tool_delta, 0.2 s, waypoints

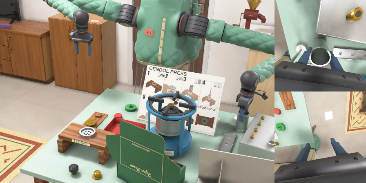R -305 719 1893, 0 100 0, -96 0 30, 69. L 554 909 1516, 0 100 0, -55 0 -84, 56. Base. Camera 992, 1 45 89, 100 -1 0

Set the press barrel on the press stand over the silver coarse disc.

R500500500500500500500 L499501467500500500490 B500500500
